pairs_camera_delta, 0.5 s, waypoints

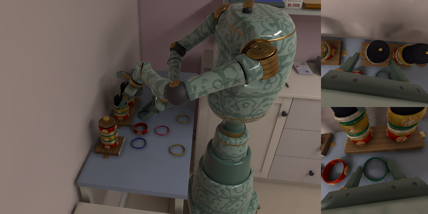R -82 32 1465, -73 56 38, -2 -58 81, 71. L -173 -28 1371, -47 63 62, 30 -55 78, 85. Base. Camera 896, 0 -81 -58

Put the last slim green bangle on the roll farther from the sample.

R: position x=-7 y=-47 z=-26 grip=-10 | L: position x=+39 y=+45 z=-82 rotation rx=-2.7 ry=+4.9 rz=-6.9
